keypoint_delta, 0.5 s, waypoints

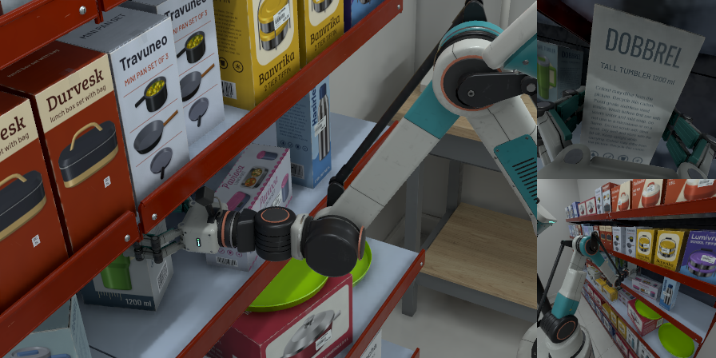R -285 861 1174, -97 0 23, 23 0 97, 120. Camera 1021, -3 56 83, 100 6 0

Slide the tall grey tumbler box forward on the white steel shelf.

R484500504500499500500499500
